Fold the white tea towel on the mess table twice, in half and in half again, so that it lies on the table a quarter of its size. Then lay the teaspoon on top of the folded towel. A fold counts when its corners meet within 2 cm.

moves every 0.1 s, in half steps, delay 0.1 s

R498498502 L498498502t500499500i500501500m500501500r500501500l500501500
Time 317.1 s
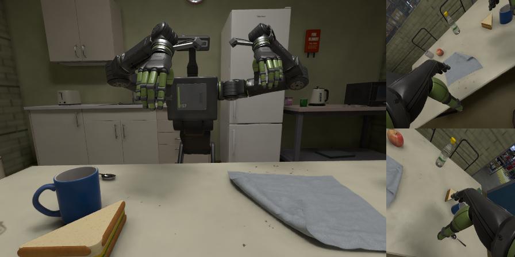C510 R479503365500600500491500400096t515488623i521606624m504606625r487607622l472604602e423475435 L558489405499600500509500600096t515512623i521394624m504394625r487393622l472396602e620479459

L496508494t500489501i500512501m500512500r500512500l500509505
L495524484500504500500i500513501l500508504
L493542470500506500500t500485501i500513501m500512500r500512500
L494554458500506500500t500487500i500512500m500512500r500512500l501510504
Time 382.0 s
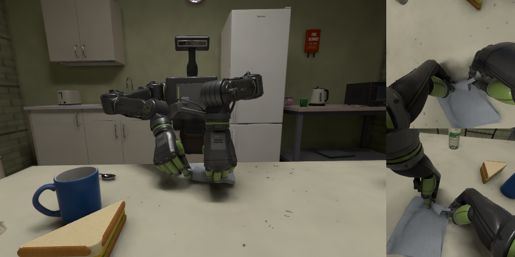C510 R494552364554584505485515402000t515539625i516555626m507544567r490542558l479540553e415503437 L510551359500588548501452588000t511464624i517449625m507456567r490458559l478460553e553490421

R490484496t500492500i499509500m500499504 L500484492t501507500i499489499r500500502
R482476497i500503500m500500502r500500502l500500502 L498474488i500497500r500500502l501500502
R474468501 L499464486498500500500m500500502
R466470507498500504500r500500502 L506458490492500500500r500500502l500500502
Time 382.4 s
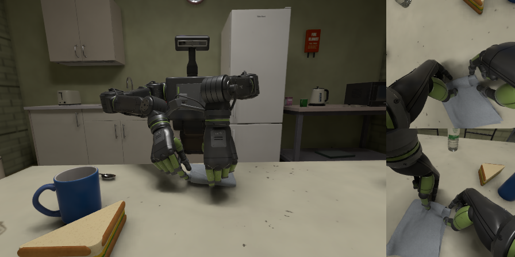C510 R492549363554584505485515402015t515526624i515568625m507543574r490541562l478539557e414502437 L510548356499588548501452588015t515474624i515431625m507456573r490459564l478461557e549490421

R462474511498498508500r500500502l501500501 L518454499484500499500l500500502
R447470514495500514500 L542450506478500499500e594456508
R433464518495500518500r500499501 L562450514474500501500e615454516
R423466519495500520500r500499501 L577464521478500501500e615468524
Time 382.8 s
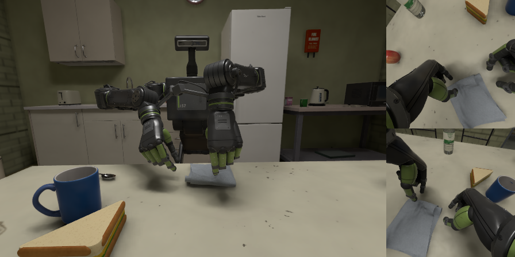C510 R483543365549587503485512402015t515526624i515568625m507544575r490541565l479539559e407498440 L514539355500592538501462592015t515474624i515432626m507456575r490459566l478461559e559483422

R419474519497500520500 L585478525482500501500e609480532
R417484517499502522500 L589486527484500501500e603488538
R415492515499502522500 L589488527486500501500e596496544
R415498517499502524500 L589488527486500501500e586500545
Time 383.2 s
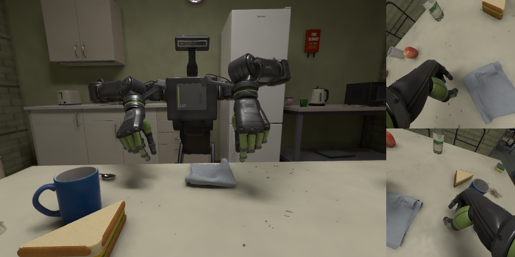C510 R465537368535594500482507402015t515526624i515568625m507544575r490540566l479539559e397492446 L532533359500597523500477597015t515474624i515432626m507456575r490459566l478461559e584477429

R415498517499504524500 L587490525486502499500e580500551
R415500517501504524500 L589490525486500499500
R415500517501504522500 L589488525484500499500
R417502517501504522500 L587488525484500499500
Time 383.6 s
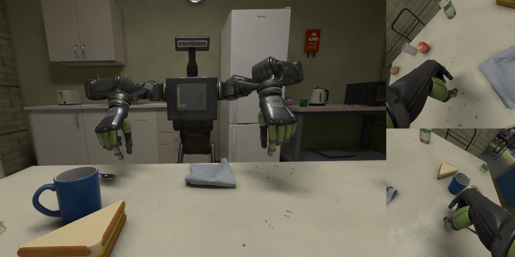C510 R445538372518598500479503402015t515526624i515568625m507544575r490540566l479539559e389489452 L552531363499599512500488599015t515474624i515432626m507456575r490459566l478461559e603477440

R423502515501504522500 L579488523486500499500
R440500512499502516500 L561490518490500502500
R458500508500502512500 L544494514494500500500
R478500505 L522498507496500500500
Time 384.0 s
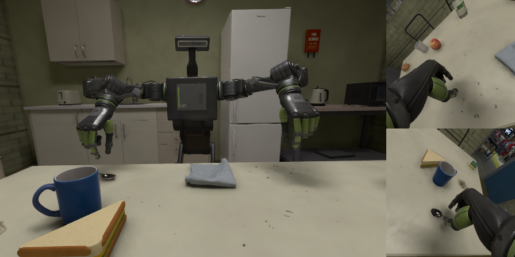C510 R429538375503600500476500403015t515526624i515568625m507544575r490540566l479539559e384488458 L569530368499600501500499600015t515474624i515432626m507456575r490459566l478461559e616480453

L506498502
hold
hold
hold
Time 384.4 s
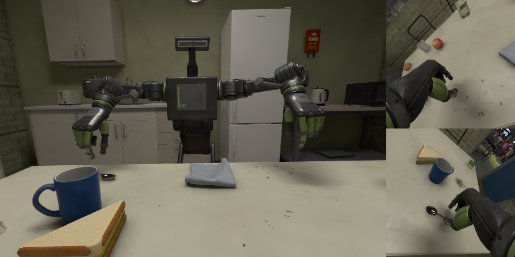C510 R426538375500600500475500403015t515526624i515568625m507544575r490540566l479539559e383488459 L572529368499600499500501600015t515474624i515432626m507456575r490459566l478461559e618481455

hold
R502500502
L498496502
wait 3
R498518500e502498498
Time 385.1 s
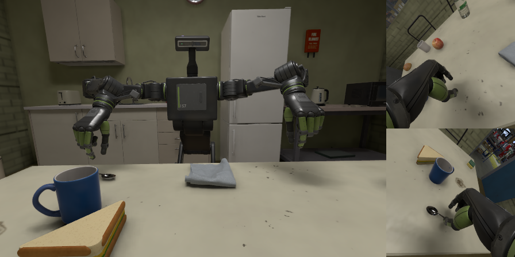C510 R426539375500600500475500403015t515526624i515568625m507544575r490540566l479539559e383488459 L571529368499600499500501600015t515474624i515432626m507456575r490459566l478461559e618481455

R496538500e504508494
R496550500500502500500 L500498502
R496552502
R498544502
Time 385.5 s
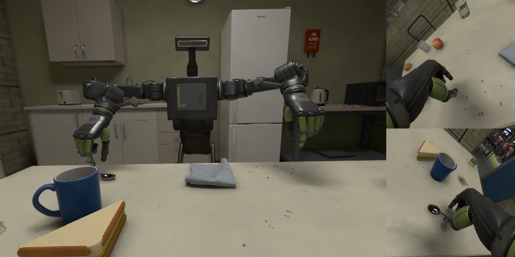C510 R426546375500600500475500403015t515526624i515568625m507544575r490540566l479539559e384489458 L571529368499600499500501600015t515474624i515432626m507456575r490459566l478461559e618481455

R498532502
R498524502
R500518502
R500510502
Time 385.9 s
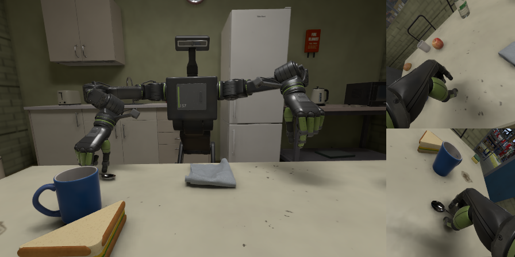C510 R425554375500600500475500403015t515526624i515568625m507544575r490540566l479539559e384493458 L571529368499600499500501600015t515474624i515432626m507456575r490459566l478461559e618481455

Rt500502500
Rt501506499i501495499m500500499r500500499
Rt501511498i501490498m500500497r500500497l500500497
Rt501513497i501489497
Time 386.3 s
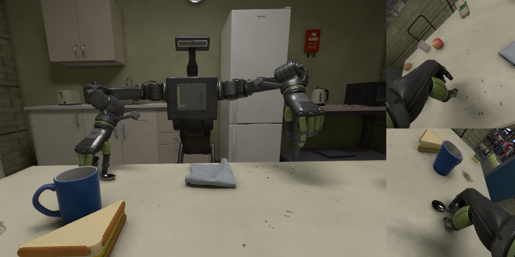C510 R426555375500600500475500403014t515526624i515567625m507544574r490540566l479539559e384494458 L572529368499600499500501600015t515474624i515432626m507456575r490459566l478461559e618481455

R498498502m500500497r500500497
R498494502i500497500m500500497r500500497l501501498
R500492502t500502500m500500497r500500497l501501498
Rt500500501i500500501m500500497r500500497l501501498
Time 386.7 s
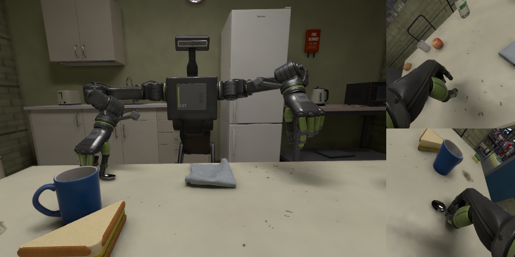C510 R425555375500600500475500403000t516538622i516557623m507544570r490540562l479540556e384493458 L571529368499600500500500600015t515474624i515432626m507456575r490459566l478461559e617481455

Rt500501501i500499500m500500497r500500497l500500498
Rt500502500i500498500m500500497l500500498
Rt500503499i500497499m500500497r500501498l500500498
Rt500503499m500500497l500501498
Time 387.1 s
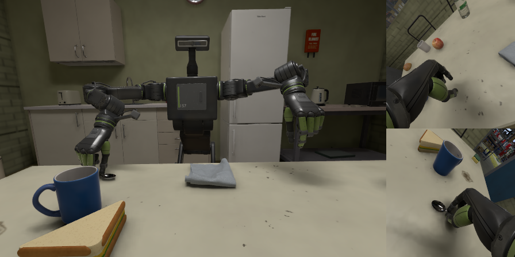C510 R426554375500600500475500403000t515538623i516557624m507544567r490540559l479540553e384493458 L572529368499600499500501600015t515474624i515432626m507456575r490459566l478461559e618481455

Ri500497499r499501499
Rm500501498r499501499
Rl500501499
Rr500501499
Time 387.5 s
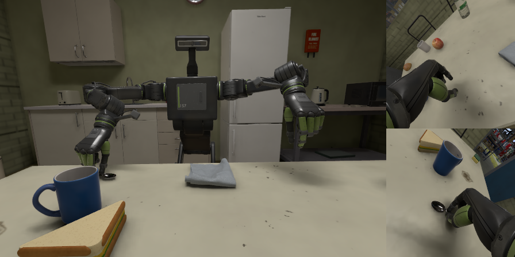C510 R426554375500600500475500403000t515539622i516556623m507544564r490541557l478541551e384493458 L572529368499600499500501600015t515474624i515432626m507456575r490459566l478461559e618481455

Rr500501499
R500496500r500502499
R500492500
R500488502r500501500
